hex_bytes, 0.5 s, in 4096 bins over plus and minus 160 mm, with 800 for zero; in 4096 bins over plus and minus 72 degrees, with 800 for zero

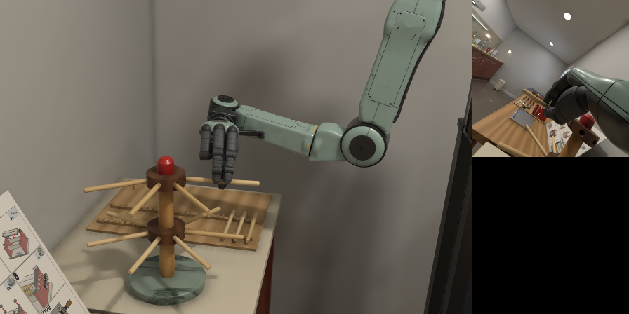R -11 456 1048, -4 66 -75, -3 -75 -66, 4, tips 20 45 148, 30 68 150, 8 68 150, -13 52 67. Camera 712, 1 36 93, 100 -3 0

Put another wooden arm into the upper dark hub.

6CE7E5803800800800FFF800800800800800800800800800800800800
